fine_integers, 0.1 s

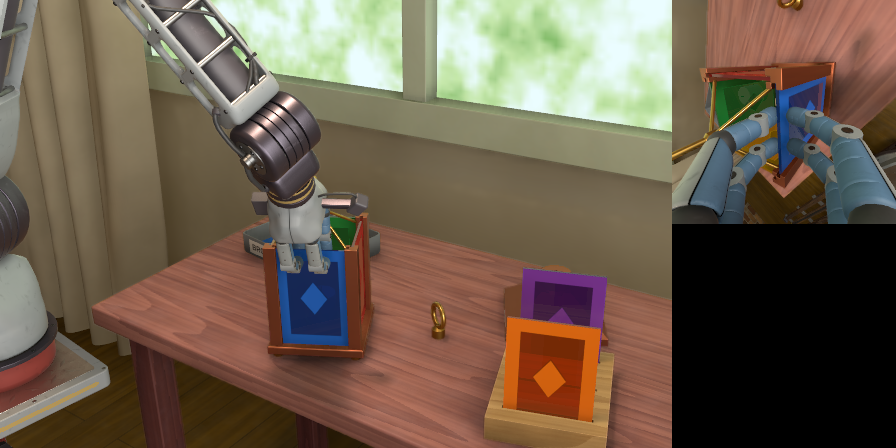R 656 -258 165, 45 32 -84, -67 -50 -55, 5, tips 18 -11 148, 18 10 146, -18 10 146, -18 -11 148. Base. Camera -28 -1025 658, 63 66 -40, 71 -70 -4
65649,-25834,16476,-23270,11735,-3626,526,1842,-1101,14808,1842,1025,14614,-1842,1013,14601,-1842,-1081,14770,0,0,0

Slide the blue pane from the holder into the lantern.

65659,-25928,17976,-23323,11631,-3589,1565,1842,-1801,14708,1842,1725,14614,-1842,1713,14601,-1842,-1681,14670,0,-2,0
